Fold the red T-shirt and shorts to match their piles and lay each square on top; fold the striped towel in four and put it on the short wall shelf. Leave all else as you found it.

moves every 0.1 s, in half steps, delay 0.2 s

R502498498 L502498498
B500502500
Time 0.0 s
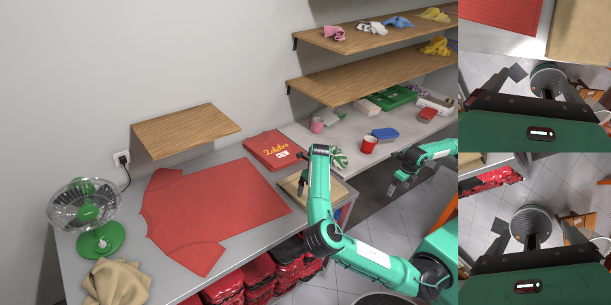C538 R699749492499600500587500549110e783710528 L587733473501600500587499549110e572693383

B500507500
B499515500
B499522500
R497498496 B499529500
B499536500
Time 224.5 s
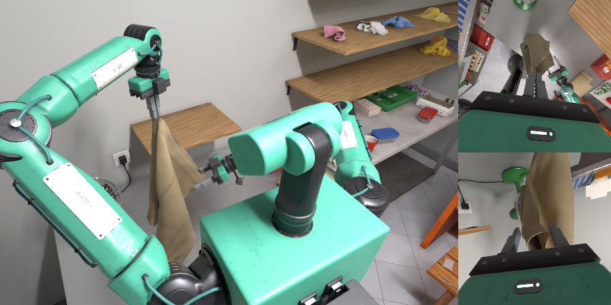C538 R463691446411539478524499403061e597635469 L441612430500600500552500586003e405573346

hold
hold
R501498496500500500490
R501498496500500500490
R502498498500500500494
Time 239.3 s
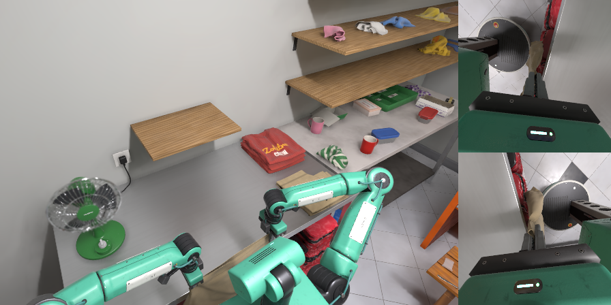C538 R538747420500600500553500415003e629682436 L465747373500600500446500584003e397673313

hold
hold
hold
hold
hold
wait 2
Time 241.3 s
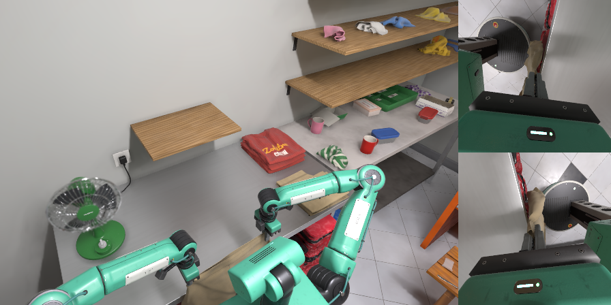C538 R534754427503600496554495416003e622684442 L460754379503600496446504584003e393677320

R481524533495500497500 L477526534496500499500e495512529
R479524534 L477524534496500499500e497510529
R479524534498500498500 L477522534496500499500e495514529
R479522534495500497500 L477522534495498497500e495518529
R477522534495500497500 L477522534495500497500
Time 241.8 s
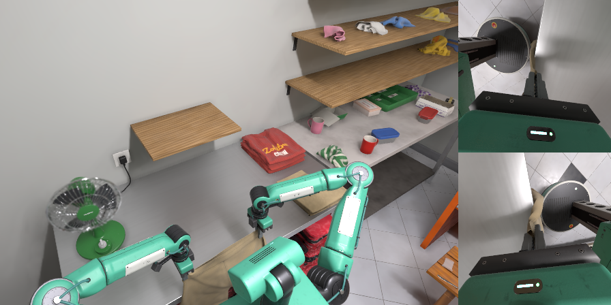C538 R529760435505600493554492416003e616685446 L455760388505600493446509584003e392680326

R477520534495500497500 L475522534496500499500
R478520536496500499500 L475520534496500499500
R478518536496500499500 L477518534496500499500
R478518536495500497500e464508516 L478518536496500499500
R478516536495500497500 L476516536495500497500
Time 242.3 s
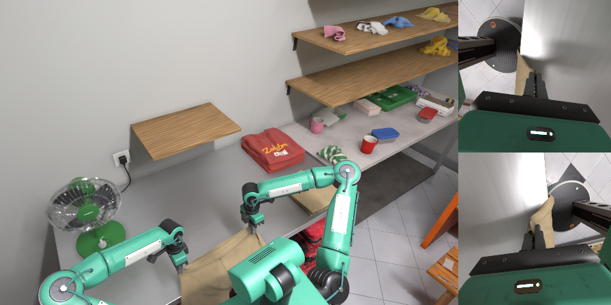C538 R522767445508599488554486417003e607690453 L448767398508599488447514583003e390686335

R476514536 L476516536495500497500e501514530
R476512538498500498500 L476514536496500499500e503512530
R478510538495500497500 L478510536496500499500e503512530
R476510538 L476510536e503514528
R474508539 L474508539e503514528
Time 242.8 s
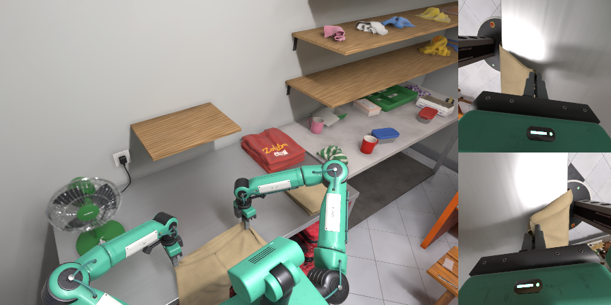C538 R515771455511598484553481418004e598692456 L441771408510598483447520583003e390690342

R474506539500500500500 L474506539500500500500e505514528
R474504541 L474504539e505512528
R476506538 L474506539e505514530
R476506538 L474506541e507514531
R474506541 L476506540e509514531
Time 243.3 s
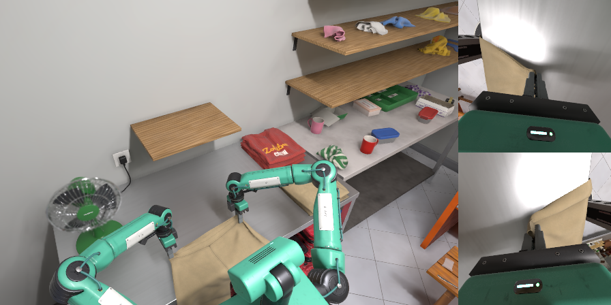C538 R508773466512598482553479418004e589695459 L434773419511598482447521582003e391693349

R474504541 L476504538
R474502539 L474504539
R474502539 L474504539
R474502541 L474502541
R474502541 L474500541
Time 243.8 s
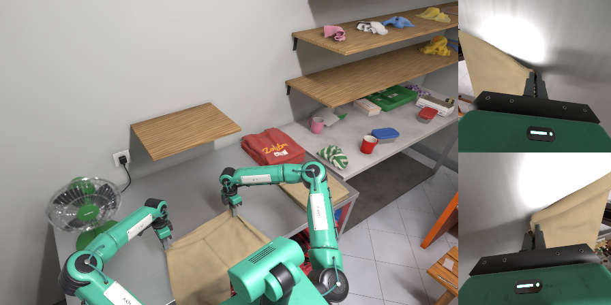C538 R502775476512598482553479418003e582698461 L428775429511598482447521582003e393696354

R474500541 L474500539
R476500536e460512502 L478500536e515512532
R485498523 L487498522
R497498507502500502500
L500498498
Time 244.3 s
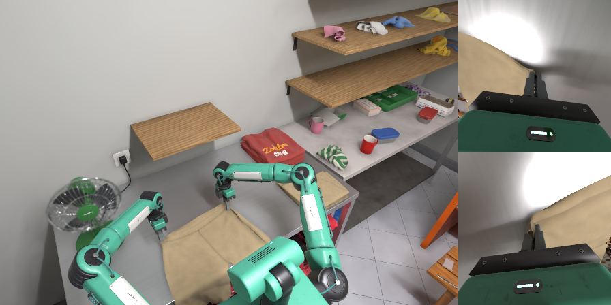C538 R494776487511598482553479418004e573702462 L421776440511598482447521582003e395700362

hold
hold
B505500500
B516501501
B528502502
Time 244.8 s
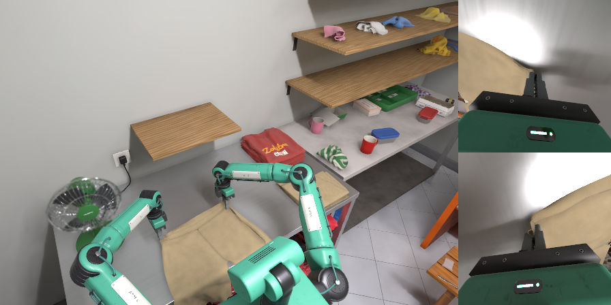C538 R494776488511598483553480418004e572702463 L420776441511598483447521582003e395700363

B533503503
B530502503
B520501501
hold
hold
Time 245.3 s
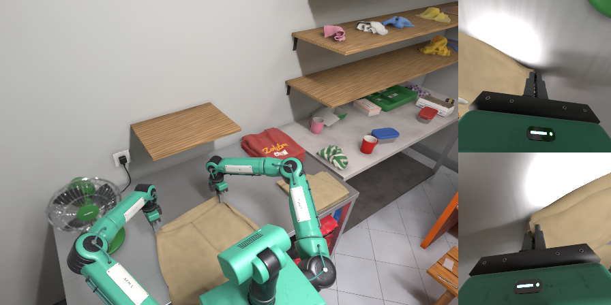C538 R485777500511598483554479418004e564702474 L412777452512598482447521582003e388700373

hold
hold
hold
hold
hold
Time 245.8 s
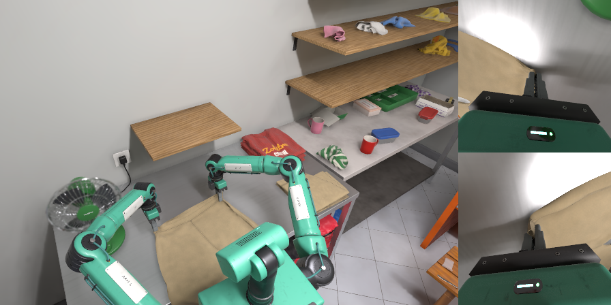C538 R485776501511598483554480418003e563702475 L411776453511598483447521582003e387700374

hold
hold
hold
hold
R496498513502500502500 L494496513502500502500
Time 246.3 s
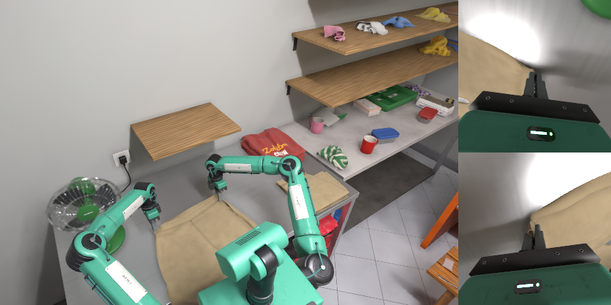C538 R485776501511598483554480418003e563702475 L411776453511598483447521582003e387700374

R488500526507500503500 L486496529507500505500
R485502533507500505500 L483500535509500505500
R483500535509502505500 L483502535509500505500
R483498535509502507500 L483500535507502505500
R483500533509500507500 L483498535507502507500
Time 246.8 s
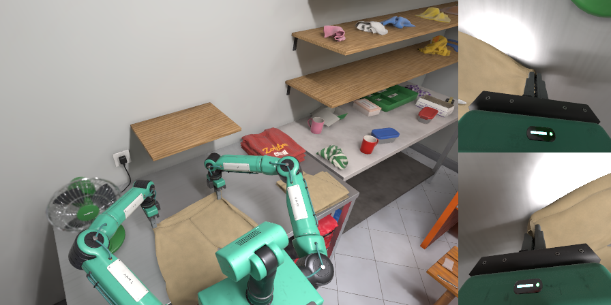C538 R482776506509599487554484417004e560704475 L408776459509599487446516583003e389701377

R485502533509500505500 L481500533509500507500
R483502533509500505500 L481502533509500505500
R481500531507500505500 L481502533507500503500
R481500531507500505500 L481500533507500505500
R481502531507500503500 L479500532507500505500e516510524
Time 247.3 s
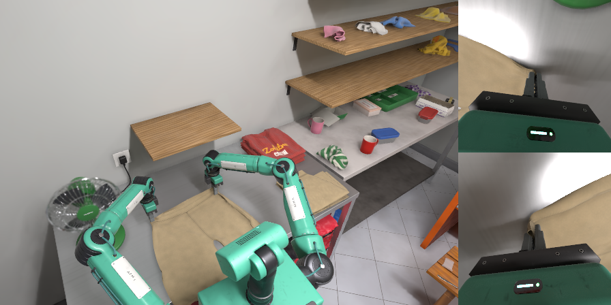C538 R477777516504600494554493416004e556707476 L403777469504600494446508584003e391704382

R479502532507500503500 L480502530507500505500e516510526
R479502532507500505500 L479504530507500505500
R480504530507500505500 L478504528
R487504518 L486504516502500502500
hold
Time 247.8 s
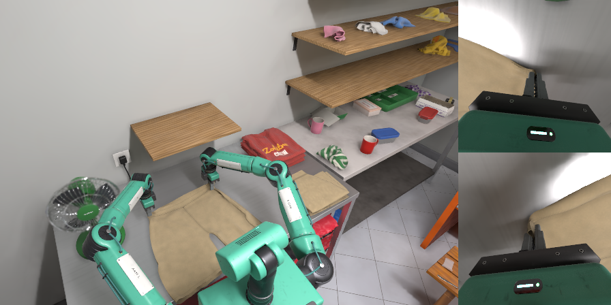C538 R472777524501600498554498416004e550710476 L398777477501600499446502584003e394705386

hold
hold
L497498496
hold
R498498498
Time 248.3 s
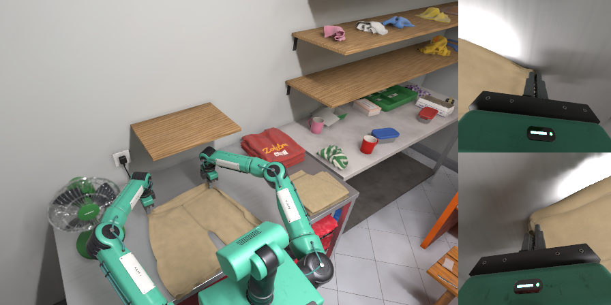C538 R471778526500600500554500416004e548711476 L397778479500600500446500584003e395706388

L497500496
hold
R498500498
hold
hold
L494500501
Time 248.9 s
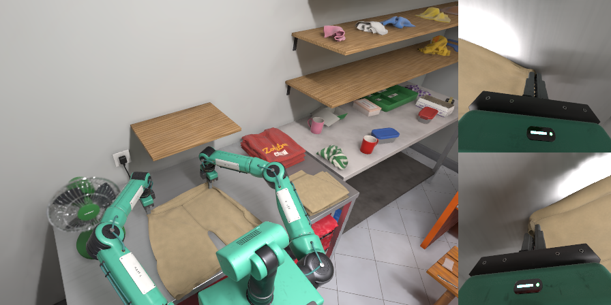C538 R470778526500600500554500416004e547711475 L397778479500600500446500584003e395707388

L493502507
R500500500 L491504510
L489504510
R498500500 L489504510
R498500500 L489502510
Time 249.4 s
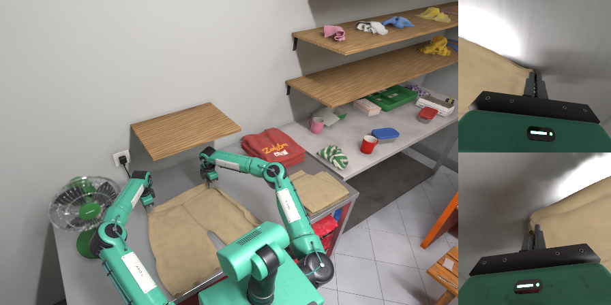C538 R470778527500600500554500416004e547711475 L396778482500600499447500585003e396708390

L489502510
R500500500 L491502508
L492502503
hold
hold
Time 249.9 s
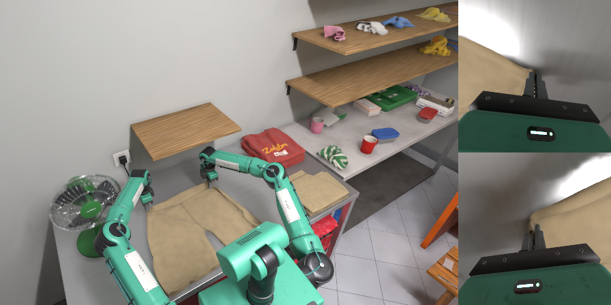C538 R470778527500600500554500416004e547712476 L394779485500600499446501584003e398710393

hold
R498500498500500500510 L498500498502500500510
R498500500500500500516 L496500501502500500516
R494500503502500502500 L492500503502498502500
R493498507 L491500506502498502518
R490498512504500501500 L492498511505500503500
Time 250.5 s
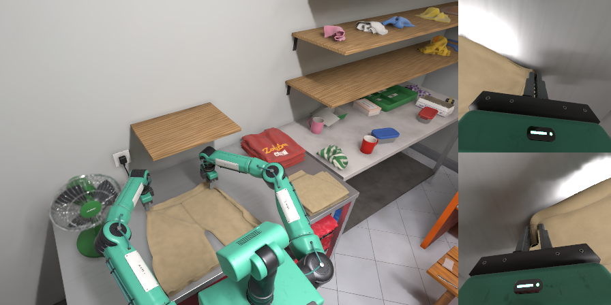C538 R470779528500600500554500416020e547712476 L394779486500600500446499584003e398711393

R489498518507500503504 L488498516505500503521
R487496518507500505500 L487496518507500503500
R491492518509498505509e485502496 L488496516509502505508
R498486511515494506500e510486498 L491488506514508510500
R508476501522488509507e541468501 L495476493518516513507
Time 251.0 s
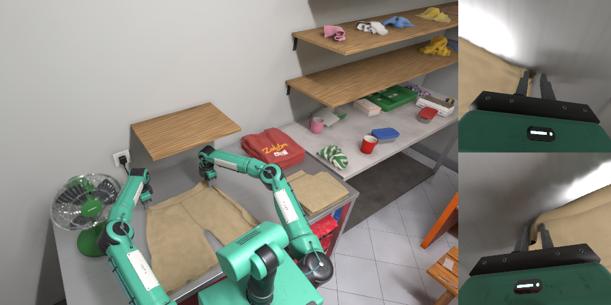C538 R467778533497600506554506416033e544713475 L391779491497600505447494584032e400712395

R523468492522486511500 L499464480521518515500
R529466489520486509500 L502464475518518513500
R530472487513484504500 L502472477512522510500
R530478483506478499500 L505482479506528509500e488480474
R539482477501474494500 L506484477502532510500
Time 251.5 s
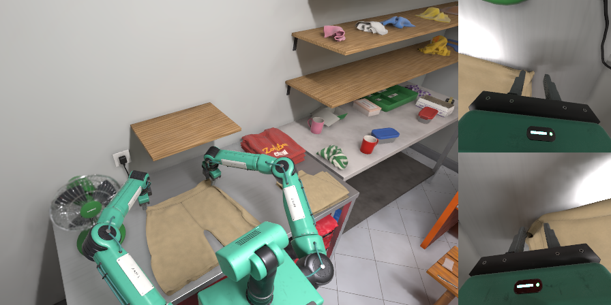C538 R472771532488597522563524426040e559703475 L390772487487597522463475590039e393703383

R551480467499472492503 L510482472500532512503
R560478460499472492500 L509482470498530511500
R566480457499472494500 L511484468498530511500
R568482457499474494500e567486491 L511486468500528510500
R568482455497478494500e565484487 L513488467499526508500
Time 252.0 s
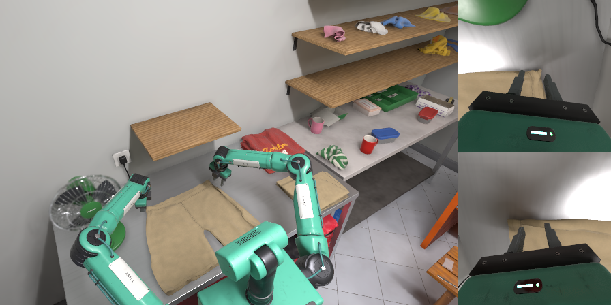C538 R484767524489597520580521443043e572699474 L392768481485596525490473596042e390698377

R567480453497480494500 L511488468497524507500
R568482455499480492500 L511486470497522507500
R568484455499480494500 L511488470499520508500
R568484455499480494500 L511488468499520508500
R568482455499482494500 L511488468499520506500
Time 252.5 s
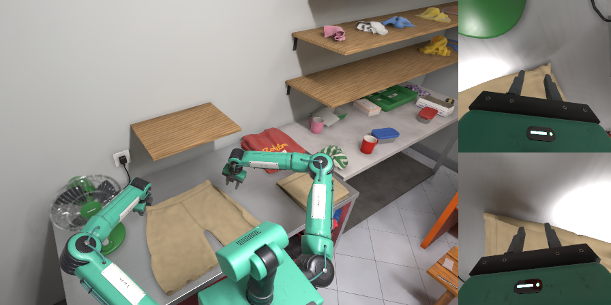C538 R502763513490598517591516461043e592695470 L395765473484595528514474596042e386695369

R562482457499484494500e555500479 L510488472499520506500
R538490473497490496500e530498487 L505492481
R515496490 L503496491500504500500
hold
hold
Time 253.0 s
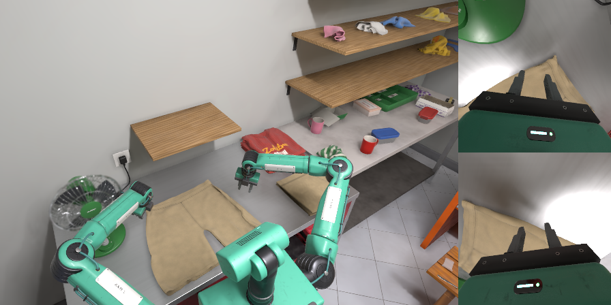C538 R516759503491598515596513473043e609695465 L397763466483594530530475592042e384693362

hold
hold
R502496498
R502496498 L500498500
hold
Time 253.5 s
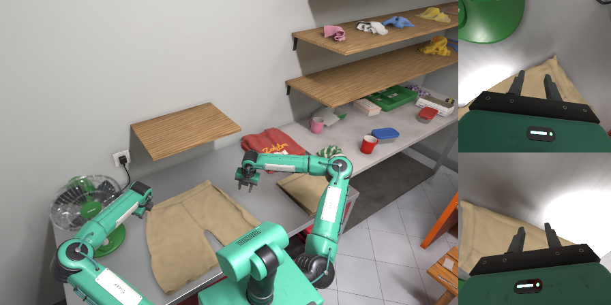C538 R516760503492599515596512473043e608695465 L397763467484594530530476592042e384693362

hold
L502498498
hold
R485498492504494497500 L513498496495502505500
R453500483511484494500 L535496492484506511500
R427504477515480492500 L548496482476510514500
R417504477516480489500e411474513 L545498468476510514500e537474530
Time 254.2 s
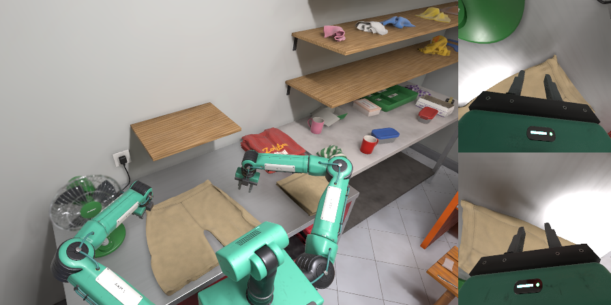C538 R514759503492598517597512477043e604694466 L399763466482594527531479593042e386691365

R415504477515478493500e412476508 L538498457480510511500
R418502479516476497500 L531498454485512505500
R420504483516476499500 L528498451489514498500
R418506483516474501500 L529500445493516495500
R414506484515472504500 L532502438493518493500
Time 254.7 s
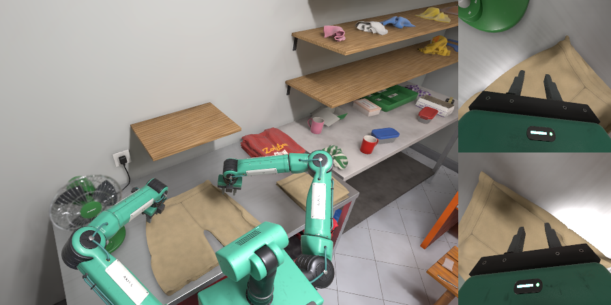C538 R494761498494596528600507496043e587689468 L409763459475596513541499591042e392686368

R413506486515472504500e432500503 L534502434492518491500e480502463
R411506488515472504500e427500500 L535502431494518491500e479500459
R408508485515474504500e427506500 L535502429494516491500e479502459
R408508485515474504500e425510498 L535502429494516491500e479508459
R409508487515476504500 L533502432494516491500e479510461
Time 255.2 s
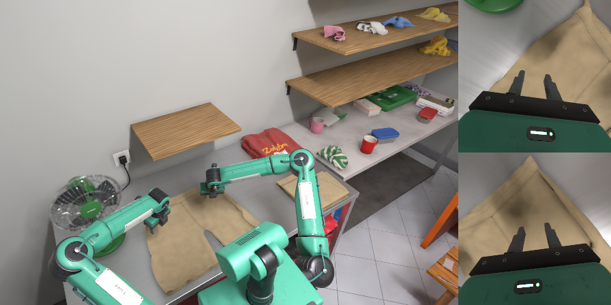C538 R471763494485591539597507522043e569688468 L418764443483598511555501583042e386686357

R409508487514478502500 L529504432494518491500e479512461
R411510486512482500500 L528506433495518493500e477514461
R411512486510484500500 L523508431497518492500e479516459
R411512488510484500500 L521512432497518492500e476520455
R413512488512484498500 L519514430495518493500e477524457
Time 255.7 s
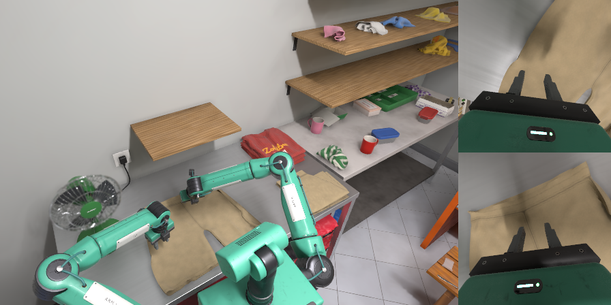C538 R443766490474585546590504544043e544692466 L427765423493599508569499572042e379689342

R413512488512484498500 L517514430495518493500e478526455
R413514488510486498500 L515514431497518492500e480526451
R413514490510486498500 L515516429497516492500e480530451
R413514490510486498500 L515516429497516492500e482530450
R413514490508486501500 L513518431495516493500
